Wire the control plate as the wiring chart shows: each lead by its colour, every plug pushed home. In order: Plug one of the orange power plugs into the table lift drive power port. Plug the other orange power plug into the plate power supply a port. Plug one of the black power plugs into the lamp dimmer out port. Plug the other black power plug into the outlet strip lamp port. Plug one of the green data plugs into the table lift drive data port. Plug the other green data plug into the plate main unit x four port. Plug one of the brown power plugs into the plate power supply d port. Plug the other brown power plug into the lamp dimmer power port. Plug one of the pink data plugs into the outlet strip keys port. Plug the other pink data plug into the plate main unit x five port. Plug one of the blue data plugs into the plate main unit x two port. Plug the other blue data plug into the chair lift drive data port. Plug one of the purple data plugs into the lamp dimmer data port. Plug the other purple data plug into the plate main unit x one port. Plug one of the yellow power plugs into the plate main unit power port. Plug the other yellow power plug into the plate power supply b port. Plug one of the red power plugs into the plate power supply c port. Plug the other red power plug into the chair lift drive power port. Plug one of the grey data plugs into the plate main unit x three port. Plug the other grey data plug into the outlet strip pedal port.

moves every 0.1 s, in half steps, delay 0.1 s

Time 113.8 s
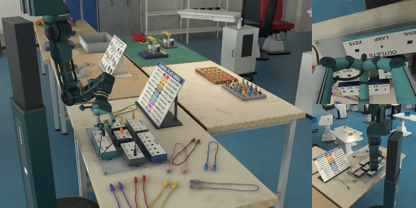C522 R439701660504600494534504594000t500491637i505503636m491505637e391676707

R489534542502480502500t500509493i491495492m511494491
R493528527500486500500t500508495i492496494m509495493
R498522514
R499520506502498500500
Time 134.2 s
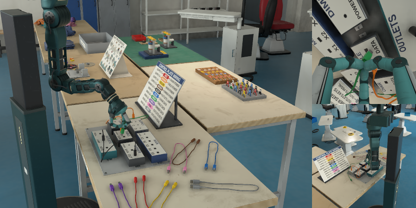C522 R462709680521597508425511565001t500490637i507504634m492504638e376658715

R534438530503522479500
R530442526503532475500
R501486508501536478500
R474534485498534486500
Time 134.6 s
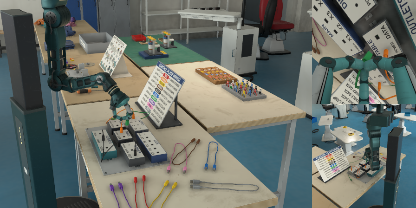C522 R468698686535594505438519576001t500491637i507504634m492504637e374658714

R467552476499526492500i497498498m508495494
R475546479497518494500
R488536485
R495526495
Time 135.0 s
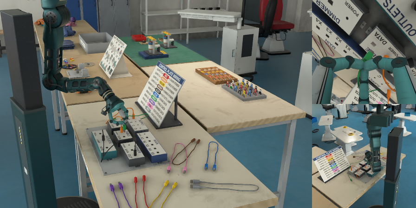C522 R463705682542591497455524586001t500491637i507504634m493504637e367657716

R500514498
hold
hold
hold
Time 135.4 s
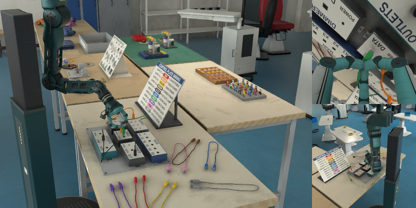C522 R463709681542591496456525587001t500491637i507504634m493504637e367657716

hold
hold
hold
hold
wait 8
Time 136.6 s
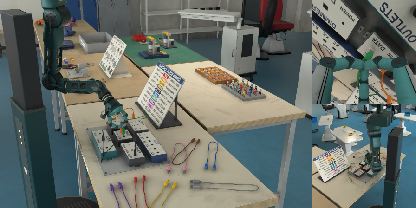C522 R463709681542591496456525586001t500491637i507504634m493504637e367657716

hold
hold
R500500502499510496500
R500500502497518494500t500507495i496497497m509495493
R500500502497522492500m510494493
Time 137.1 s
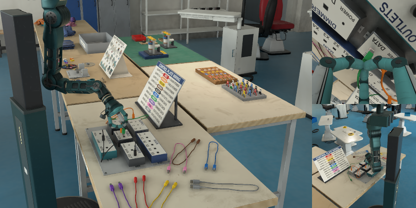C522 R463709681543590495459525588001t500491637i507504634m493504637e367657716

R500500502497522490500
R500502500497514494500
R500504500
R502504500
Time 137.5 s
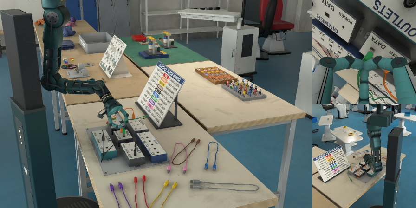C522 R463709681546587486473529592000t500491637i507504634m493504637e366657714

Ri495497496
hold
hold
R500502500
R500504498
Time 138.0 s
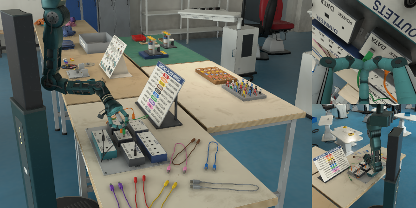C522 R463710681546588486473529592000t500491637i507504634m493504637e366657714

R500506498
R500506500
R500506500
R500506500
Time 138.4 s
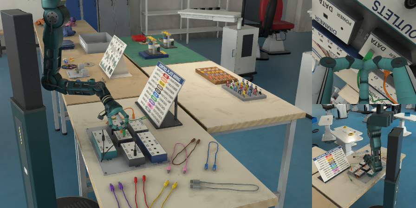C522 R463711681546588486473529592000t500491637i507504634m493504637e366657714

R498508500
R498510500500500502500t500509494i493496495m511493491
R498510500503500510500t500510493i492495494m513492490
R500510500506500517500t500511492i490494492m515492488
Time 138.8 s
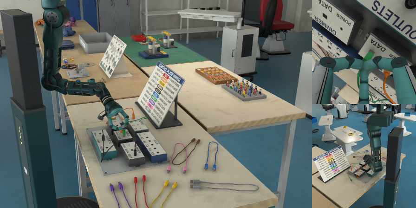C522 R463712681546588486473529592000t500491637i506504634m493504637e367657714

R500510500507500523500t500512491i489494491m516491486
R502510500507498525500t500514490i488493489m518490484
R500508500507498525500t500514489i487492488m518489483
R498508500507500525500
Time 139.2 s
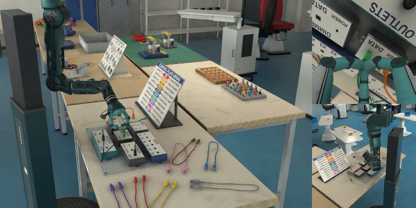C522 R463712681532594490468520593000t500491637i506503635m493504637e373658714

R498510500507500525500
R498512500507500525500
R498512500507498525500
R498514500509498525500
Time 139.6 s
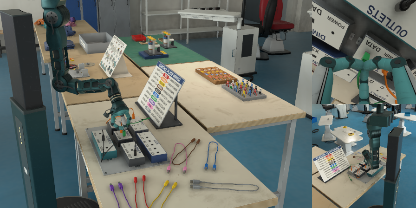C522 R463713681517598495466511593000t500491637i506503634m493504637e381658712

R496516501509500525500
R494516503507500525500
R494514503504500518500
hold
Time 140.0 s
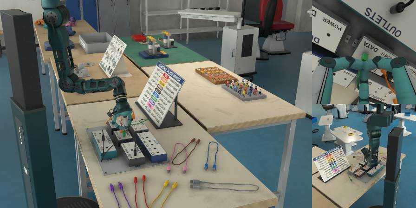C522 R463713680502600499464501593000t500491636i506503634m493504637e390658711

hold
R491518505502500504500t500515488i486492486m520489482
R489522505503500506500t500516488i484491485m521488481
R487526506t500516487i484491484m521488480
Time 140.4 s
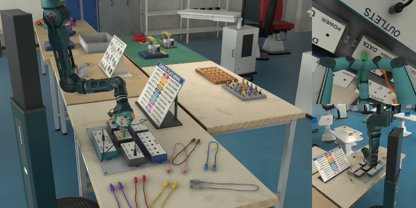C522 R463713681501600500464501593000t500491636i506503634m493504636e392658710

R487528506501500506500
R491526505
R488526503
hold
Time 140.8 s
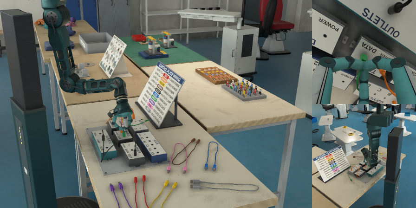C522 R462714681500600499464501593000t500491636i506503634m493504636e392658710

hold
R494512503502500502500t500516488i485491485m521488481
R498502500500500500500t500510492i491495490m514492487
R500500500t500497498i503502498m500500496
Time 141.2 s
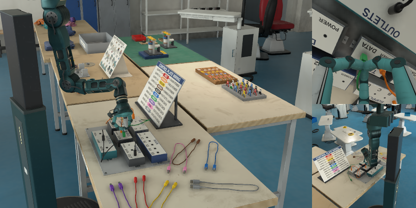C522 R462714681500600500464500593000t500491636i506503634m493504636e391658710

R500498500t500488501i512507502m490506500
R498496500t500486502i513508503m488507501
R500490500t500488502m487507502
R500472500t500496500m493504501
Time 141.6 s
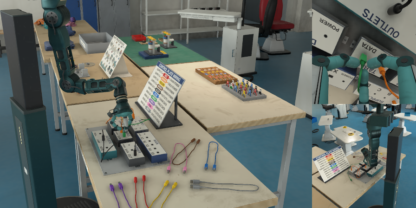C522 R462713681500600499464501593021t500479637i516509636m484509636e391658710

R502450500m498501500
R502432500
R501428506t500501500
R503440536501496504500m501499500
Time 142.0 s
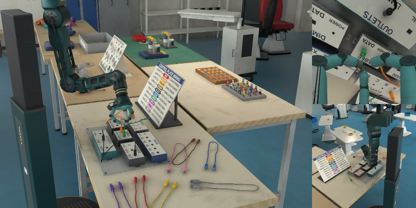C522 R462702681500600499464501593028t500477636i519511637m480511636e392658710

R505458570501492508500
R503474600503488512500
R503482619505488511500
R500490629507486511500
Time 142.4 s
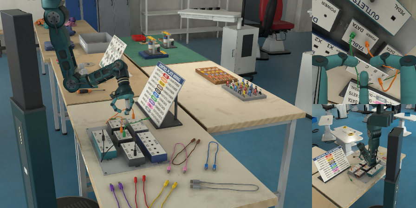C522 R463694697495600500458498591027t500478636i519511637m481511636e395657712

R497500633508486513500
R493512632508486513500
R488522631506486513500
R482536627506486513500
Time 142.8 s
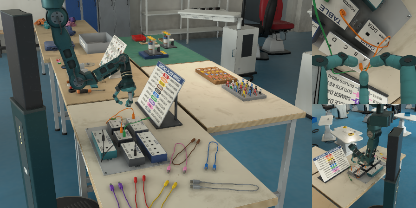C522 R461695724486599503450490586027t500478636i519511637m481511636e400656717

R477550622504490518500
R468566611503494524500
R460576598502500530500
R452582571498510534500
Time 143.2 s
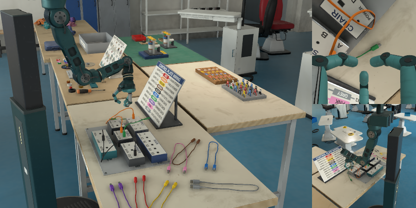C522 R455706749472596503446482582027t500478636i519511637m481511636e405654726

R449582545495516539500
R455574514494518535500
R468562490496518529500
R482538486498514516500
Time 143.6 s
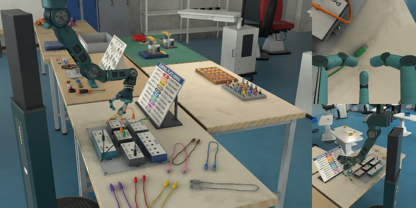C522 R445721756448586503461473588027t500478636i519511637m481511636e414649734

R493514493
hold
hold
R498516500500488500500
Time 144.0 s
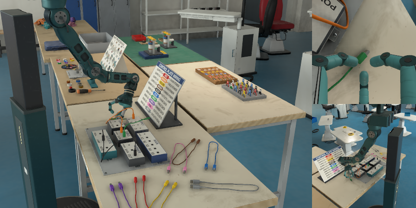C522 R443725755444583505467472590027t500478636i519511637m481511636e417648735

R498530502500478500500
R498530502498482500500
R500522502
R500518500
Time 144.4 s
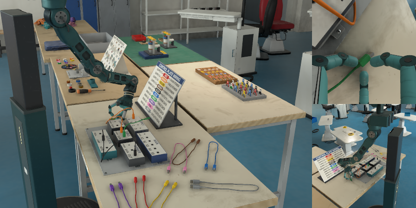C522 R442730755444583499457472586027t500478636i519511637m481511636e419646738

R502516500t500503500i497499500m502499500
R500512498t500505500i496497500m504498500
R500510498
Rt500504500i495497500m503498501
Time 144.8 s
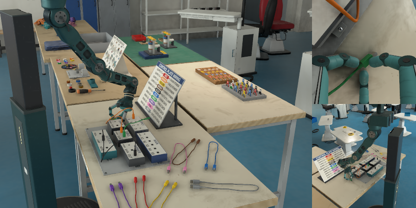C522 R443732755445583499457472586021t500481636i516509637m483510636e422644740

Rt500504501i495497500m503498501
Rm503498501
Rt500504500i500500499m504498500
Rt500499499m504498500
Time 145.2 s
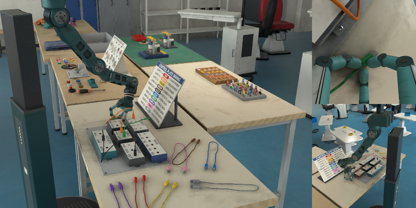C522 R443732756445583499457472586014t500485637i514508637m487508636e422644739

Rm504498500
Ri500500501m503498501
Rt500499501i501500501m503498501
Rm500500501
